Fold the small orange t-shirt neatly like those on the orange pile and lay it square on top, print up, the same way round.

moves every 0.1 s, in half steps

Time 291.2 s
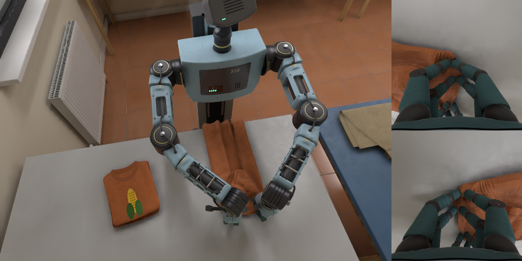C557 R517733301500600505504495600001t519501630i519519630m481511632r481494633e462670352 L548733306499600505530505405000t518496629i519484630m481491631r481508631e587669369

Rt500523483i500463479m500459471r500538470 Lt500477482i500537477m500540469r500461469
Rt500523482i500462477m500457467r500540466 Lt500479484
Rt500523483
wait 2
R498500502 L502498500
R498496500 L502494498
R498492498 L502490498
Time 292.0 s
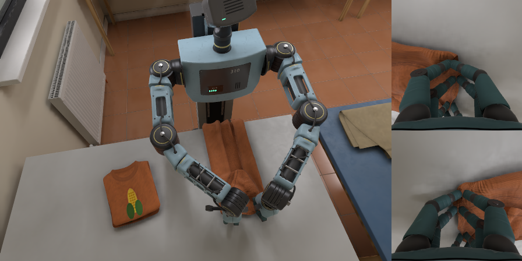C557 R517733302500600505504495600000t519502629i519517630m481510632r481494632e462670352 L548733306499600505530505405000t518495628i519485629m481492631r481507631e587669369

R498488498 L500488498
R500486498498500500500 L500486498498500500500
R500486498 L500486498496500499500
R501486496496500499500 L501486496
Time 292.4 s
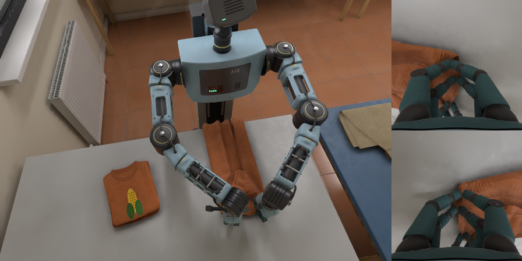C557 R517731301500600505504495600000t518502629i519517630m481510632r481494632e462669351 L548731305499600505530505405000t518495628i519485629m481492631r481507631e587668369

R499486494496500499500 L501486496496498499500
R499488494494500499500 L501488496496498499500
R499490496 L501488496494500499500
R500492498494500499500 L503490496494500499500
